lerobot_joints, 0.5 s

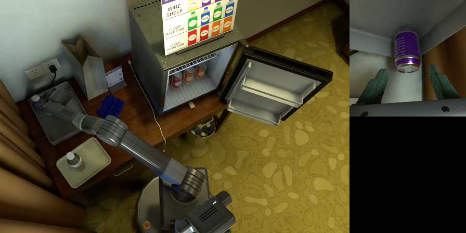R joints -60 69 36 5 31 -6, 546 733 879, 32 63 -71, -90 45 0, 62. Torso joints 399. Base. Camera -166 204 2343, 38 -10 -92, -6 -99 9
{"j1.pos": -60.1, "j2.pos": 68.7, "j3.pos": 35.7, "j4.pos": 4.5, "j5.pos": 30.8, "j6.pos": -6.5, "grip.pos": 57, "t1.pos": 398.8, "forward.pos": 0.0, "left.pos": 0.0, "turn_left.pos": 0.0}

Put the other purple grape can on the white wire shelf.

{"j1.pos": -60.3, "j2.pos": 80.2, "j3.pos": 18.4, "j4.pos": 3.7, "j5.pos": 36.5, "j6.pos": -5.5, "grip.pos": 57, "t1.pos": 398.9, "forward.pos": 0.0, "left.pos": 0.0, "turn_left.pos": 0.0}
